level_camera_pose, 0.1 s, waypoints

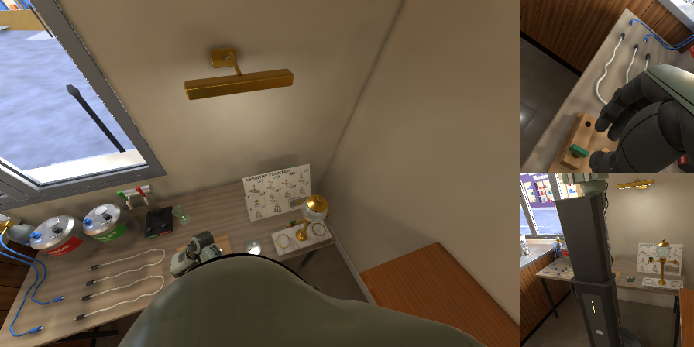R -331 911 175, 2 100 0, -97 2 -26, 24, tips 19 35 148, 31 77 150, 8 78 150, -13 48 80. Base. Head -18 50. Camera 1042, 0 77 64, 100 0 0
R417728294502600500403502474024t500500500i500500500m500500500r500500500 B500500500 E500500

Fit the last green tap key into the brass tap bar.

R414736292500600500405500469023 E496503
